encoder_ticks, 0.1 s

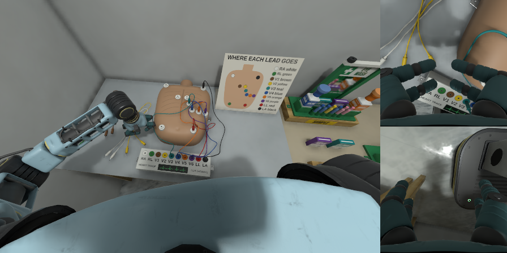R joints -43 7 0 58 -163 18 75, -52 -291 510, -5 0 -100, -5 100 0, 112, tips 19 -66 131, 19 66 131, -19 66 131, -19 -66 131. L joints 41 44 -60 115 49 -93 163, 426 165 891, 14 2 -99, 25 -97 2, 20, tips 19 18 109, 19 -18 109, -19 -18 109, -19 18 109. Torso joints 759. Base. Head -9 62. Camera 115 -11 1440, 46 -8 -88, -16 -99 0
1558,2124,2050,2711,189,2258,2904,112,19,-66,131,19,66,131,-19,66,131,-19,-66,131,2509,2551,1363,3352,2604,993,3905,20,19,18,109,19,-18,109,-19,-18,109,-19,18,109,759,0,0,2048,1941,2753

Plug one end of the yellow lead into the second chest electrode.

1558,2124,2050,2712,189,2259,2904,112,19,-66,131,19,66,131,-19,66,131,-19,-66,131,2426,2556,1418,3263,2611,1023,4025,21,19,18,109,19,-19,109,-19,-19,109,-19,19,109,759,0,0,2048,1942,2753
